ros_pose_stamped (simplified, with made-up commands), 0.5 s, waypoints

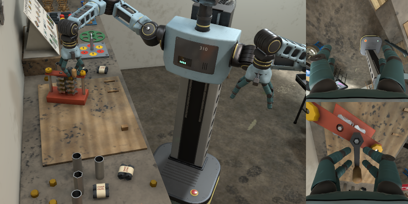R 313 -527 198, 0 0 -100, -77 64 0, 26, tips 18 -21 131, 19 21 131, -19 21 131, -19 -21 131. L 376 293 364, 0 0 -100, 0 -100 0, 112, tips 19 66 131, 19 -66 131, -19 -66 131, -19 66 131. Base. Camera 1447 324 1051, -75 -29 -59, -40 92 6
right_pose: {position: {x: 0.3133, y: -0.5265, z: 0.1975}, orientation: {x: 0.424, y: -0.906, z: 0.000, w: 0.001}}
right_gripper: {position: 0.0257}
right_thumb: {thumb_x: 0.0181, thumb_y: -0.0209, thumb_z: 0.1308}
right_index: {index_x: 0.0186, index_y: 0.0210, index_z: 0.1310}
right_middle: {middle_x: -0.0186, middle_y: 0.0210, middle_z: 0.1313}
right_ring: {ring_x: -0.0186, ring_y: -0.0208, ring_z: 0.1312}
left_pose: {position: {x: 0.3764, y: 0.2932, z: 0.3640}, orientation: {x: -1.000, y: 0.000, z: 0.001, w: 0.001}}
left_gripper: {position: 0.1117}
left_thumb: {thumb_x: 0.0186, thumb_y: 0.0661, thumb_z: 0.1310}
left_index: {index_x: 0.0186, index_y: -0.0661, index_z: 0.1311}
left_middle: {middle_x: -0.0186, middle_y: -0.0661, middle_z: 0.1311}
left_ring: {ring_x: -0.0186, ring_y: 0.0661, ring_z: 0.1310}
base: {forward: 0.0000, left: 0.0000, turn_left: 0.000}

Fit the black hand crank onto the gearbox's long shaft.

right_pose: {position: {x: 0.2461, y: -0.5321, z: 0.2720}, orientation: {x: 0.424, y: -0.906, z: 0.001, w: 0.001}}
right_gripper: {position: 0.0694}
right_thumb: {thumb_x: 0.0181, thumb_y: -0.0429, thumb_z: 0.1308}
right_index: {index_x: 0.0186, index_y: 0.0430, index_z: 0.1310}
right_middle: {middle_x: -0.0186, middle_y: 0.0430, middle_z: 0.1313}
right_ring: {ring_x: -0.0186, ring_y: -0.0428, ring_z: 0.1312}
left_pose: {position: {x: 0.3761, y: 0.2933, z: 0.3642}, orientation: {x: -1.000, y: 0.000, z: 0.001, w: 0.001}}
base: {forward: 0.0001, left: 0.0001, turn_left: 0.000}
